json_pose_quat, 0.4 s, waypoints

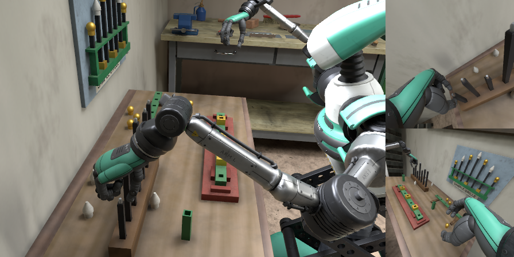R 426 -394 278, 2 42 -91, 84 49 24, 43, tips 15 18 124, 24 75 126, 6 76 125, -10 41 66, -21 39 60. L 660 429 175, 1 -5 -100, -100 -7 0, 13, tips 15 -27 125, 15 -65 125, 6 -44 74, -10 -40 66, -22 -39 60. Base. Camera 497 935 615, 5 -88 -48, -100 -8 5
{"right": {"position": [0.426, -0.394, 0.278], "rotation": [0.097, -0.468, -0.857, -0.193], "gripper": 0.043, "thumb": [0.015, 0.018, 0.124], "index": [0.024, 0.075, 0.126], "middle": [0.006, 0.076, 0.125], "ring": [-0.010, 0.041, 0.066], "little": [-0.021, 0.039, 0.060]}, "left": {"position": [0.660, 0.429, 0.175], "rotation": [0.016, 0.730, -0.683, 0.020], "gripper": 0.013, "thumb": [0.015, -0.027, 0.125], "index": [0.015, -0.065, 0.125], "middle": [0.006, -0.044, 0.074], "ring": [-0.010, -0.040, 0.066], "little": [-0.022, -0.039, 0.060]}, "base": [0.000, 0.000, 0.000]}

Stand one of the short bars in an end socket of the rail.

{"right": {"position": [0.426, -0.394, 0.279], "index": [0.024, 0.076, 0.126], "ring": [-0.010, 0.041, 0.065]}, "left": {"position": [0.659, 0.429, 0.130], "rotation": [0.020, 0.736, -0.677, 0.019], "index": [0.014, -0.066, 0.125], "little": [-0.021, -0.039, 0.060]}}
